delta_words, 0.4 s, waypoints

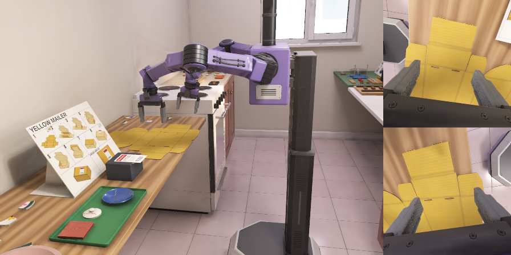R -48 473 1857, -19 98 5, 94 20 -28, 94. L -202 435 1534, 0 100 0, -97 0 26, 94. Base. Camera 1439, -1 30 95, 100 5 0

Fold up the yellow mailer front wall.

R left 1 down 2 near 1 ccw 1 tipleft 1 L right 0
